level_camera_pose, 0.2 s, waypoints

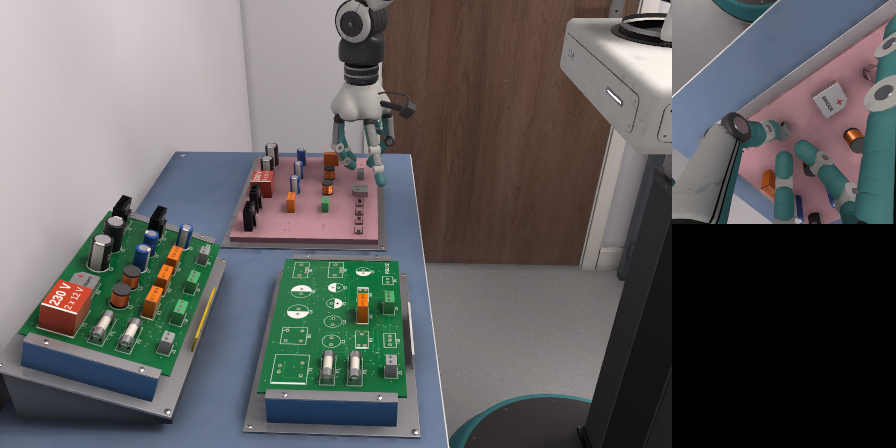R 40 477 1039, 0 100 0, -100 0 5, 21, tips 0 -19 147, 111 -36 131, 11 15 146, -11 15 146, -113 -37 129. Base. Camera 516, -1 51 86, 100 1 0
R510619510500600500400500505021t500500500i500500500m500500500r500500500l500500500 B500500500

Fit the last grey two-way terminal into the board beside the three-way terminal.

R510620510500600500400500505021i502499497
